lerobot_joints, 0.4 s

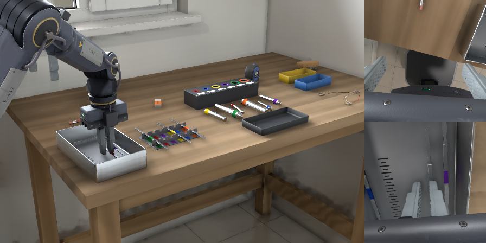R joints -6 32 9 97 -28 60 -51, 473 -145 19, 0 0 -100, 99 -14 0, 11. L joints -28 22 1 83 -18 85 32, 437 88 185, 0 0 -100, 0 -100 0, 110. Torso joints 391. Camera -141 -1093 549, 63 68 -38, 73 -68 -1
{"right_j1.pos": -6.4, "right_j2.pos": 31.8, "right_j3.pos": 9.0, "right_j4.pos": 96.8, "right_j5.pos": -28.2, "right_j6.pos": 59.9, "right_j7.pos": -51.5, "right_grip.pos": 10, "left_j1.pos": -27.8, "left_j2.pos": 22.0, "left_j3.pos": 1.1, "left_j4.pos": 83.4, "left_j5.pos": -18.0, "left_j6.pos": 84.9, "left_j7.pos": 32.1, "left_grip.pos": 100, "t1.pos": 391.2}

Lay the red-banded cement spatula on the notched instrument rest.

{"right_j1.pos": -5.1, "right_j2.pos": 32.1, "right_j3.pos": 8.9, "right_j4.pos": 95.1, "right_j5.pos": -28.0, "right_j6.pos": 60.9, "right_j7.pos": -53.5, "right_grip.pos": 10, "left_j1.pos": -27.8, "left_j2.pos": 22.0, "left_j3.pos": 1.1, "left_j4.pos": 83.4, "left_j5.pos": -18.0, "left_j6.pos": 84.9, "left_j7.pos": 32.1, "left_grip.pos": 100, "t1.pos": 391.3}
